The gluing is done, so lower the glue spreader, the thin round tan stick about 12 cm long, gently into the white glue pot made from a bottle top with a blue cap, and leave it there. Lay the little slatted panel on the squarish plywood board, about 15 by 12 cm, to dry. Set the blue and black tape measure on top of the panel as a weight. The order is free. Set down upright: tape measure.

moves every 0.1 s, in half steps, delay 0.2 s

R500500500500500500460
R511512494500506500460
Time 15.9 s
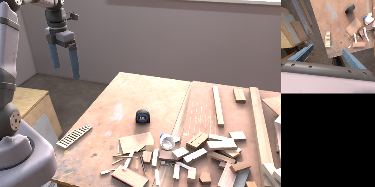C531 R424622496500600500574500432128e417532422

R527528482500512500460
R545546471500522500460
R561560463500528500460
R568570459500532500470
R570572457500534500500
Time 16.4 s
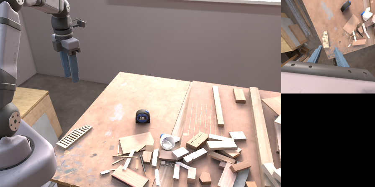C531 R432631491500600500563500422044e421532421

R570570455500534500500
R570570455500534500500
R570572457500532498500
R570572457500532498500
R570572457500534498500
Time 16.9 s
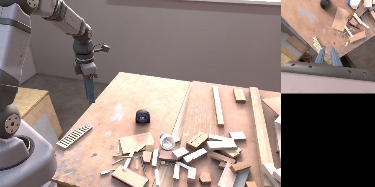C531 R452651479499600501536501407024e430534422

R570570457500534500500
R570570457498532500500
R570570457498532498500
R570570457500532498500
R568570457500534498500
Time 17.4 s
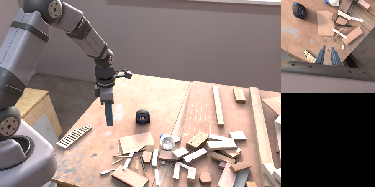C531 R471670468500600500506500400024e443542425

R568570457500534498500
R568570459500532500500
R558560465500528500500
R545544473500520498500
R525524484500512498500
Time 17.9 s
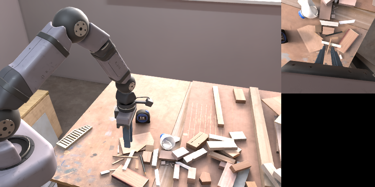C531 R488689457499600500476500403024e459555426

R509508493
hold
hold
R500504500
R502520500
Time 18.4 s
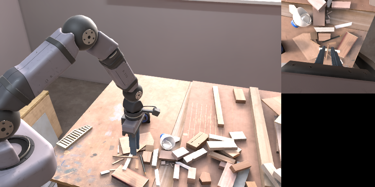C531 R492692455500600500471500404024e461557425

R504536501498498500500
R502540500
R502534500
R500528500
R502524500
